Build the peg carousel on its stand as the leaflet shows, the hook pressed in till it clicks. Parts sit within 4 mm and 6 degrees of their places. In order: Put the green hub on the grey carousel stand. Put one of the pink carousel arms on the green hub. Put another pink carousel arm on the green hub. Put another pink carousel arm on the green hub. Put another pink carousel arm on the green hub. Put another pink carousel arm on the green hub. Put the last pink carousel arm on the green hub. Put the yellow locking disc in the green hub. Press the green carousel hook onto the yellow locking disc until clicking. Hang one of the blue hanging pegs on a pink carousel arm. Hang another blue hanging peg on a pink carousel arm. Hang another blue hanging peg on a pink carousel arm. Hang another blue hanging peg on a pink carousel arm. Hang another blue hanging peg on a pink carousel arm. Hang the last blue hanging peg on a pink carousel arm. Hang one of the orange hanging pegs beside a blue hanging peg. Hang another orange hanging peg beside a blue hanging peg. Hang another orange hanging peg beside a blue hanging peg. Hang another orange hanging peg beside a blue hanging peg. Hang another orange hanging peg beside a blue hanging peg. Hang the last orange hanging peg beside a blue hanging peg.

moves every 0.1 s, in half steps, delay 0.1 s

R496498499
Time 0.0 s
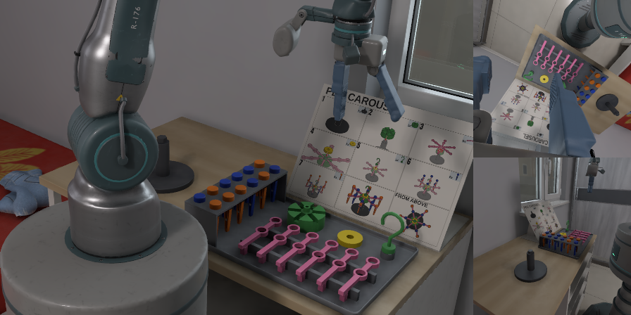C527 R552619530501600500410501543090e472516496

B500505500
B498517500
B497533500
B495546501
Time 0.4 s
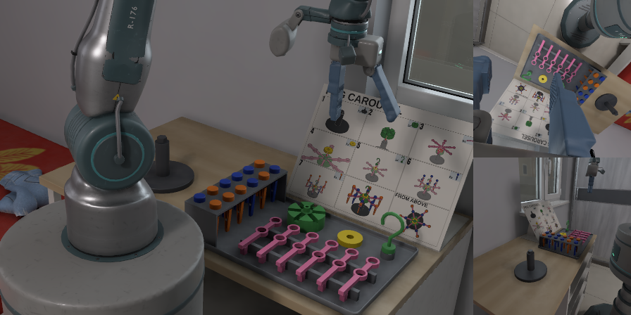C527 R546620532500600500410500543090e465516498

B495553501
B495552500
B496544500
B497531500
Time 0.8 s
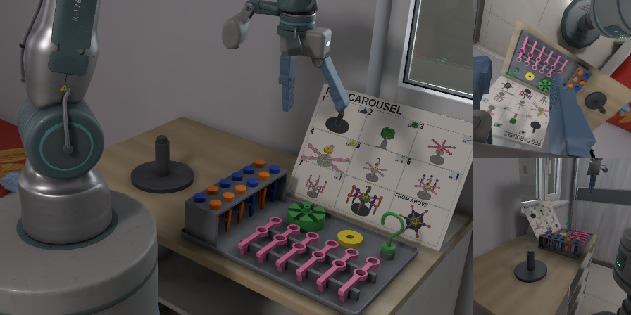C527 R525619540501600500410501543090e445516506

B499515500
hold
hold
hold
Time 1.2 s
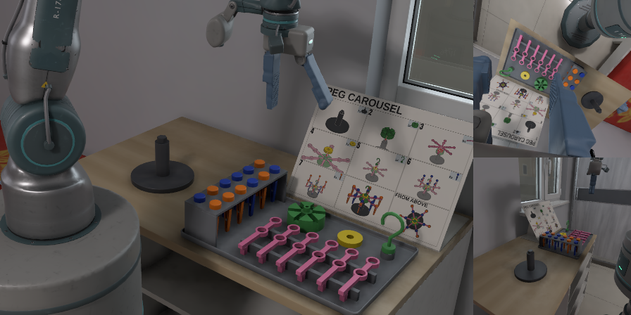C527 R523619541501600500410501543090e442516507

hold
hold
hold
hold
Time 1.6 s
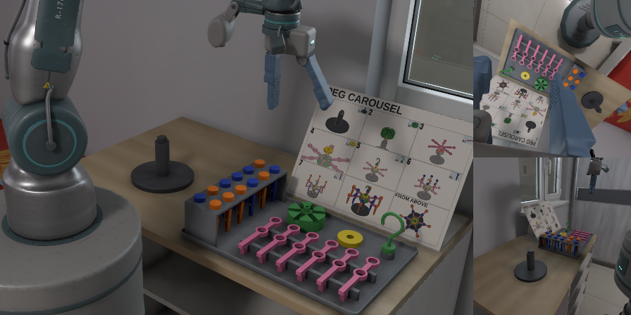C527 R522619541501600500410501543090e442516507

R501496508500502500476
R506498521500504500500
R515522543500510500500
R524548561500520500500
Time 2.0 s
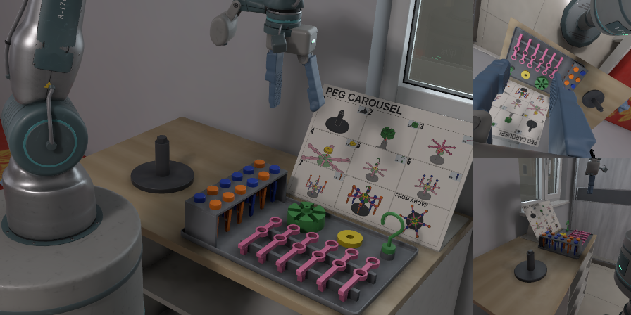C527 R524621546501600500411500546066e446517510

R528574574500526500500
R531586579500528498500
R529592578500530498500
R529594578502530498500
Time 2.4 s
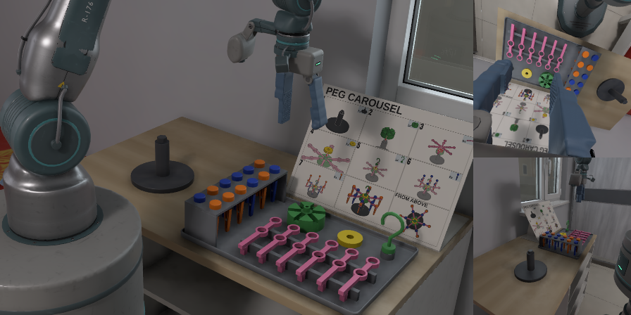C527 R531639563500600499423501563066e461524522

R529596576502530498500
R530598574502530498500
R530598574502530498500
R528600574502530498500
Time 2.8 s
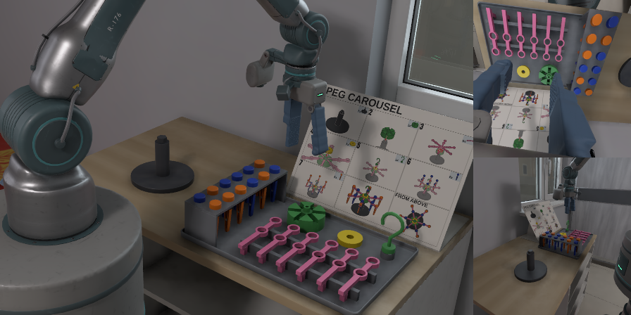C527 R537660579500600499439500579066e476537536

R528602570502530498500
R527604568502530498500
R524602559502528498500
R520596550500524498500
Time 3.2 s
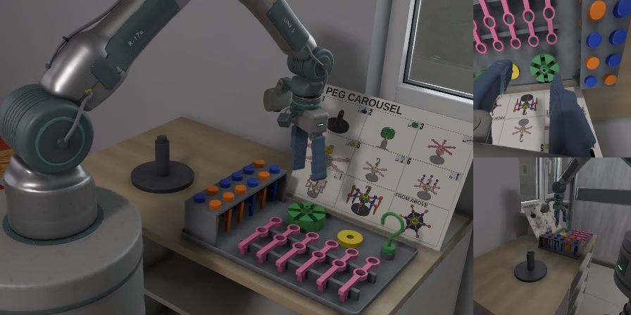C527 R543682594499600499457500590066e487555549

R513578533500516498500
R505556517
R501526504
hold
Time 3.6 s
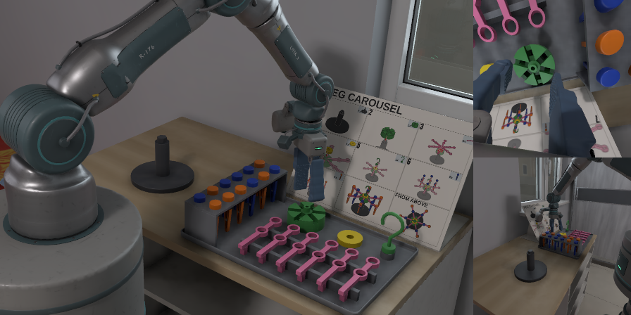C527 R545695598499600499463500593066e491565555

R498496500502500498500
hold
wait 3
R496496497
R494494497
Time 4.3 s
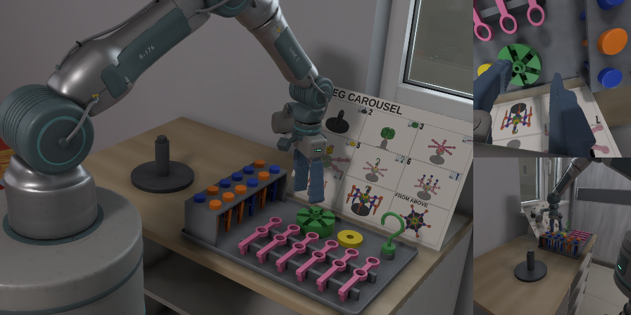C527 R545695599500600500463500593066e491565554

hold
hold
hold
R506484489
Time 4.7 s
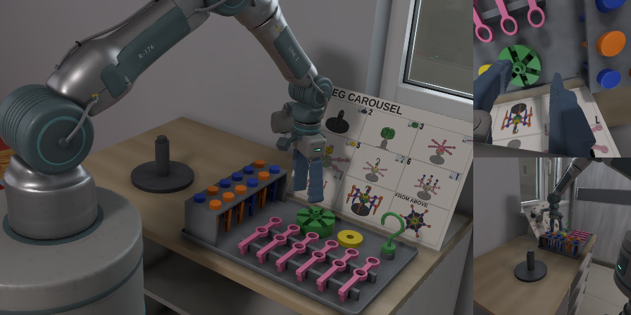C527 R545695598500600500463500593066e491565554

R514476478
R517492475
R514518478
R508520487
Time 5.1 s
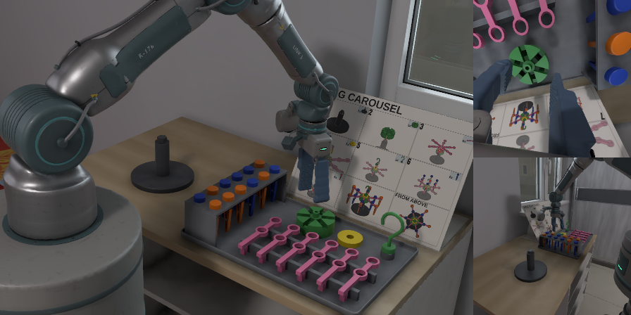C527 R548695594500600500463500593066e493565552

hold
hold
hold
R498514502500502500500
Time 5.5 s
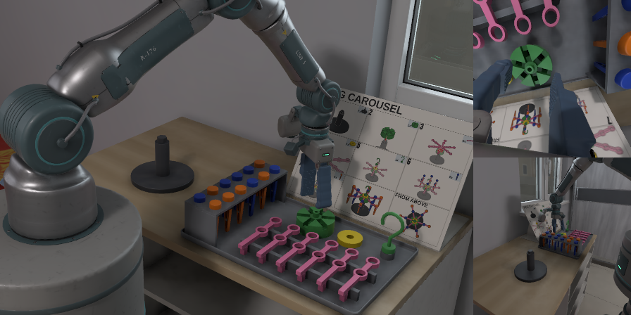C527 R549695593500600500463500593066e493565552

R498532502
R496542499
R498534498500500498500
R499520496
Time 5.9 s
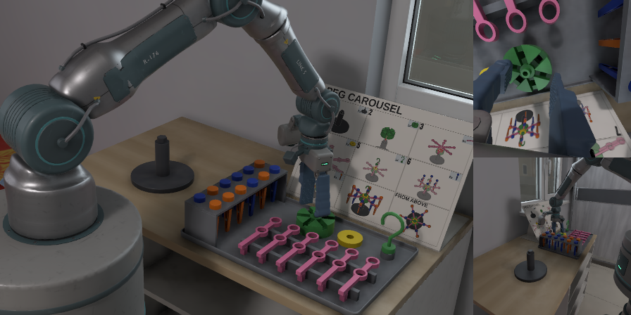C527 R549703593500600500464500593066e496570553

R498504498
hold
hold
R498496500500500500460
R498498500500500500460
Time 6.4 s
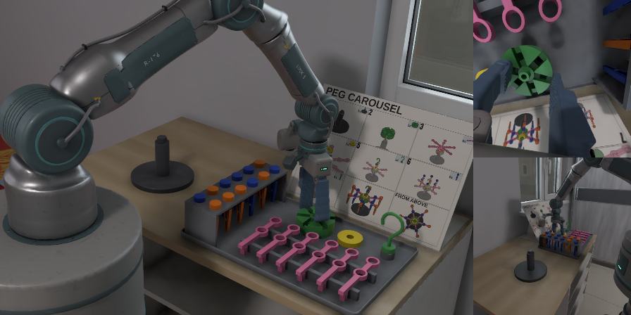C527 R549704593500600500464500593066e496571554

R498498500500500500460
R498496500500500500460
R496498499500500500490
R496498499500500500490
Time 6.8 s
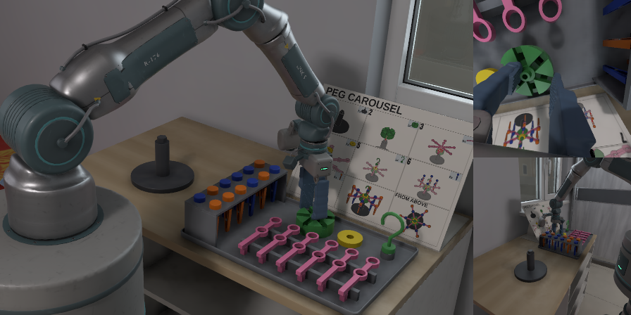C527 R549704593500600500464500593052e496571554

R496492499500500500490
R498466500
R496432501
R486406508500506498500
R471398517500512500500
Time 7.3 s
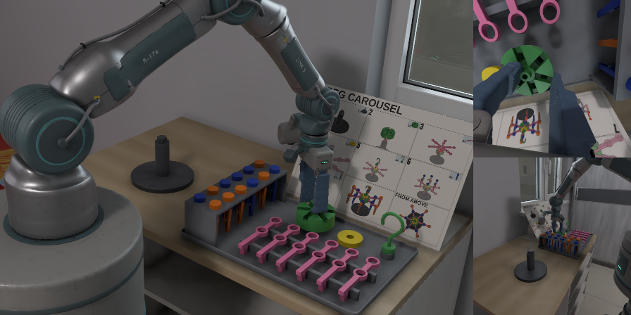C527 R549695594500600500465500594052e492563551

R447398535498516500500
R422406551498518500500
R403418564500520500500
R394432571500520502500
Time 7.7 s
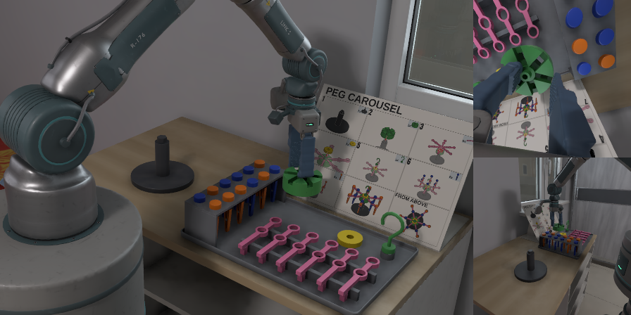C527 R536675602501600500477500597052e478549552

R389446574500520502500
R389456578500522500500
R387466577500522500500
R385474577500520500500
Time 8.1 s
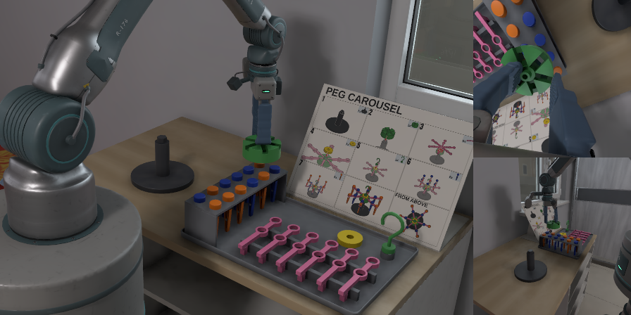C527 R513665618501600500493500600052e464544557

R382482579500520500500
R382490579502520500500
R387504577502520502500
R398516569500518502500
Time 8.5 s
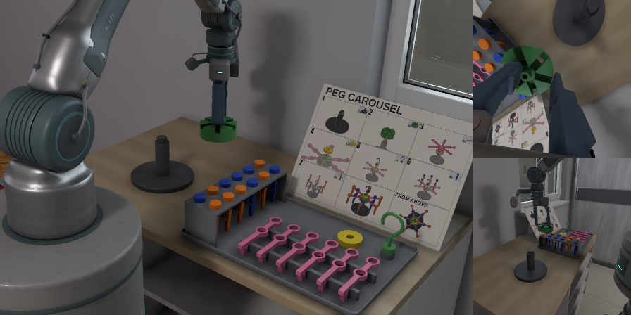C527 R488662635501600500508500600052e452544565

R428532550500510500500
R459538527502504500500
R484526509
hold
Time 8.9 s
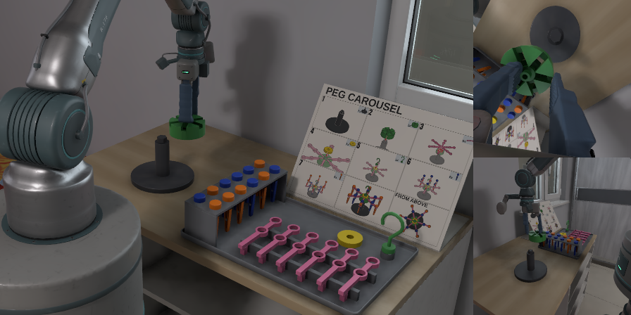C527 R474669645501600500515500599052e448549571

R501498496
hold
hold
hold
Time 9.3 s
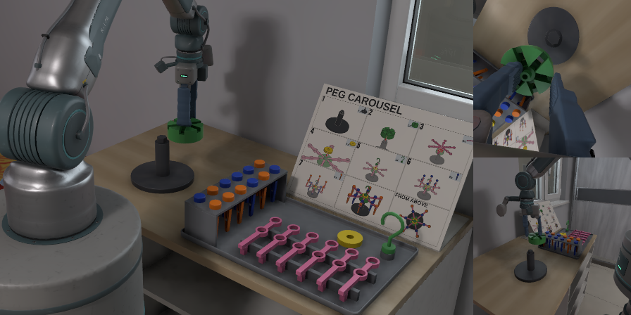C527 R474670645500600500515500599052e448549571

hold
R502496498
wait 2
R501498496
hold
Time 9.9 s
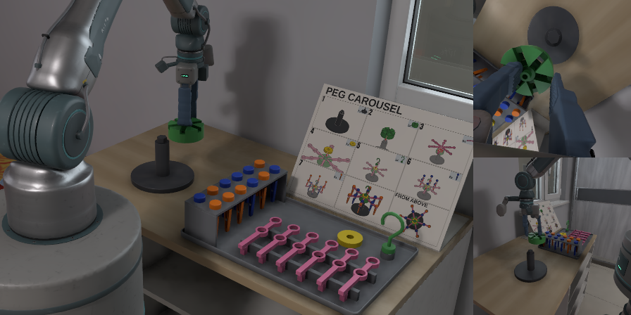C527 R475669645500600500515500599052e448549571

R489498502
R471500515
R455502525498500500500
R448502529
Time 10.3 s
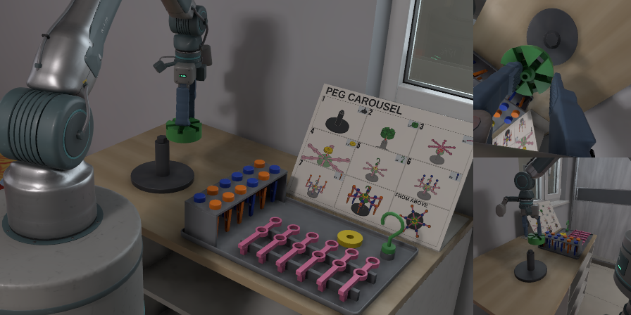C527 R471670647500600500515500599052e446550573

R450502528
R455504523
R467508516
R478512510
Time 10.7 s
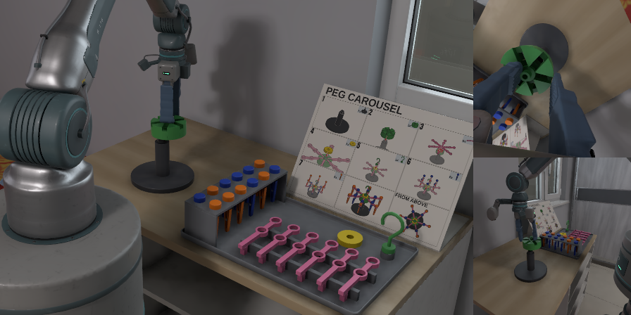C527 R461671653501600499515501599052e441553577

R489510504
R496502501
hold
hold
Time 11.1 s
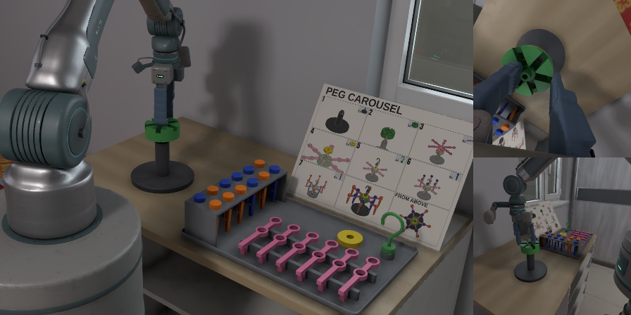C527 R459674654500600499515501599052e441554578

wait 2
R500500498500500502500
hold
R501502496
hold
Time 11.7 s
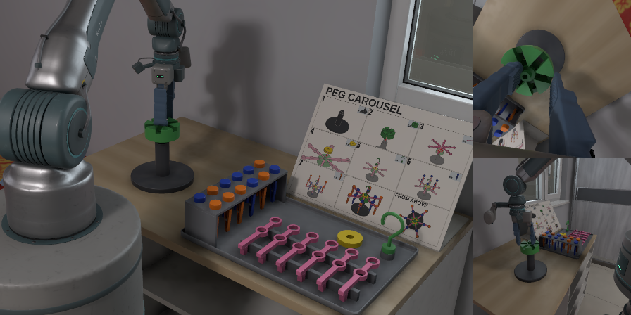C527 R459674654499600499515501599052e441554578

R501502496
R500504498
R500506498
R500506498
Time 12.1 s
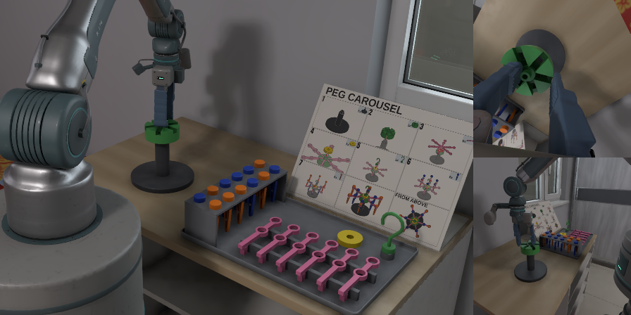C527 R459675654499600499515501599052e441555579

R500506498
R500506498
R500506498
hold
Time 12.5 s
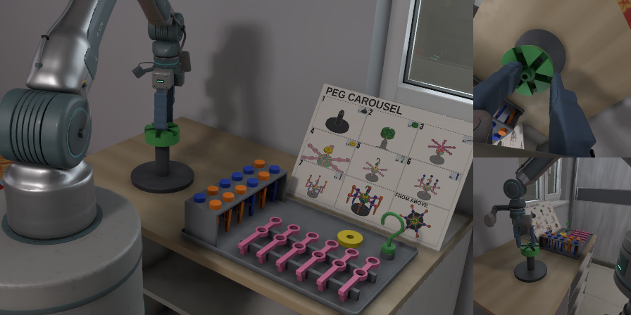C527 R459677654499600499515501599052e441556580

R501500496
hold
hold
R500498498500500500510
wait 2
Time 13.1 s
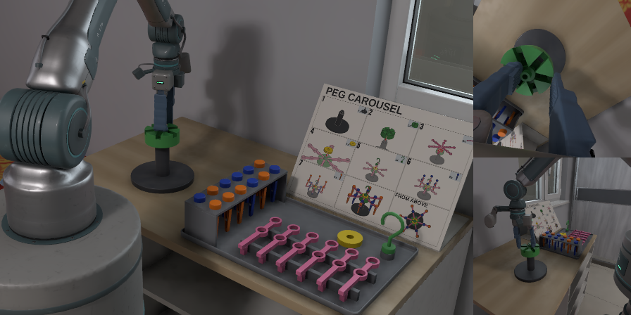C527 R459678654499600499515501599052e441556580

hold
R501498496
hold
R500478498
R502446502
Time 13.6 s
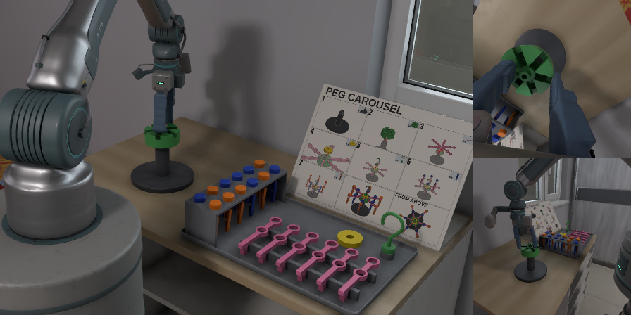C527 R459678654499600499515501599062e441556579

R510430492500498500500
R528444468500494500500
R551466440500488500500
R572482413500480500500
